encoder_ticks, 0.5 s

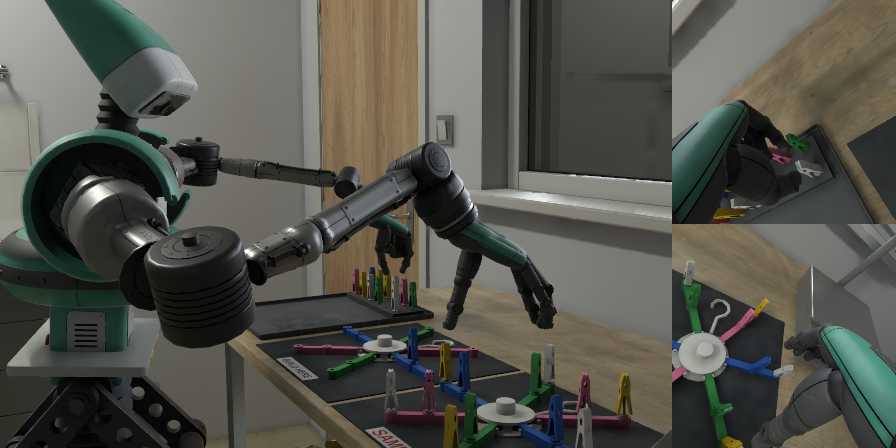R joints 63 66 -47 111 -120 78 -141, 524 -285 186, 0 0 -100, 100 0 0, 96, tips 15 -12 123, 21 106 124, 4 106 125, -13 107 122, -28 104 102. L joints 113 76 -118 92 71 -50 41, 552 456 117, 0 -1 -100, -96 -27 0, 14, tips 15 -27 124, 15 -67 125, 7 -44 74, -10 -40 66, -21 -39 60. Torso joints 300. Base. Camera 187 -1243 441, 14 98 -13, 99 -14 -2
2763,2797,1514,3315,687,2941,438,96,15,-12,123,21,106,124,4,106,125,-13,107,122,-28,104,102,3339,2912,709,3098,2858,1474,2512,14,15,-27,124,15,-67,125,7,-44,74,-10,-40,66,-21,-39,60,300,0,0,2048

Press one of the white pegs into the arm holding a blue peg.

2764,2796,1514,3314,686,2942,438,96,15,-12,123,21,106,124,4,106,125,-13,107,122,-28,104,102,3321,2908,706,3089,2849,1495,2518,13,15,-26,125,15,-67,125,7,-43,74,-10,-41,65,-21,-39,60,300,0,0,2048
